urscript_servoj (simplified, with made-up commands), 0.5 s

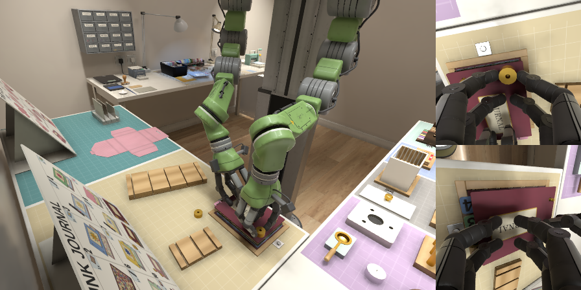R joints -29 -7 56 38 49 -82 -35, 478 137 50, 7 50 -86, 13 86 50, 15, tips 18 -16 146, 18 16 147, -18 16 147, -18 -16 146. L joints 3 -4 48 50 38 -115 -165, 522 222 47, 0 0 -100, 94 -34 0, 23, tips 19 18 147, 18 -21 147, -18 -10 144, -18 10 144. Torso joints 787. Base. Camera 932 397 518, -69 -52 -49, -62 78 5
right: servoj([-0.5061, -0.1187, 0.9700, 0.6600, 0.8500, -1.4276, -0.6059])
right: rq_move(224)
right: set_thumb([0.018, -0.016, 0.146])
right: set_index([0.018, 0.016, 0.147])
right: set_middle([-0.018, 0.016, 0.147])
right: set_ring([-0.018, -0.016, 0.146])
left: servoj([0.0527, -0.0636, 0.8454, 0.8657, 0.6676, -2.0131, -2.8747])
left: rq_move(208)
left: set_thumb([0.019, 0.018, 0.147])
left: set_index([0.018, -0.021, 0.147])
left: set_middle([-0.018, -0.010, 0.144])
left: set_ring([-0.018, 0.010, 0.144])
set_torso([0.787])
set_base([0.000, 0.000, 0.0000])

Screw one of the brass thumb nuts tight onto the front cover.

right: servoj([-0.5067, -0.1196, 0.9652, 0.6594, 0.8466, -1.4224, -0.6099])
right: rq_move(210)
right: set_thumb([0.018, -0.023, 0.148])
left: servoj([0.0570, -0.0083, 0.8989, 0.7063, 0.6317, -1.9454, -2.0041])
left: rq_move(184)
left: set_thumb([0.019, 0.025, 0.147])
left: set_index([0.018, -0.026, 0.147])
left: set_middle([-0.018, -0.023, 0.146])
left: set_ring([-0.018, 0.023, 0.146])
set_base([0.000, 0.000, 0.0001])
